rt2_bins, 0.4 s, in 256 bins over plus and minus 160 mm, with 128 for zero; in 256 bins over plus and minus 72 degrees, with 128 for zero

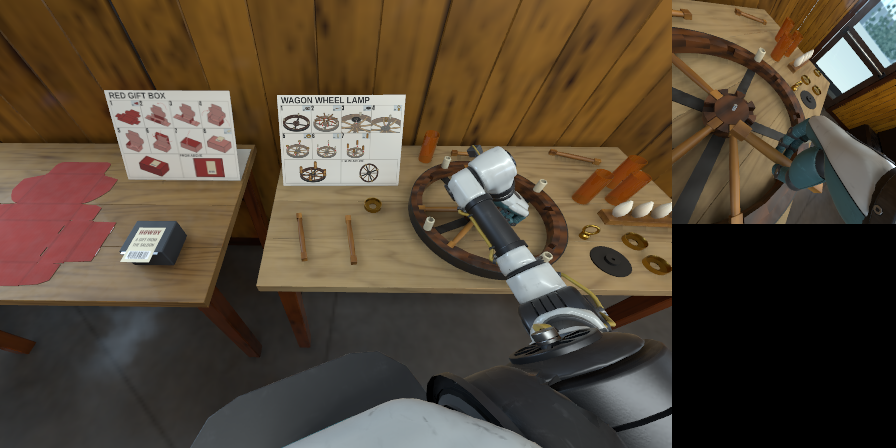R 362 -589 926, -3 5 -100, -23 -97 -4, 12, tips 15 33 125, 23 60 125, 6 59 126, -10 43 56, -22 42 51. Base. Camera 65 -32 1503, 59 -21 -78, -34 -94 0

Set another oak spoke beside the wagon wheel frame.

0 156 197 128 129 129 142 255 128 128 128 128 128 128 128 128 128 128 128 128 128 128 128 128 128 128
